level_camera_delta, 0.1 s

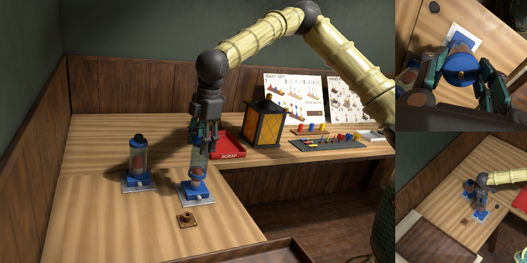R 53 360 717, 0 100 -1, 55 -1 -84, 55. Camera 550, 5 41 91, 99 -11 0

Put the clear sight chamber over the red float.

R500522500500495501489
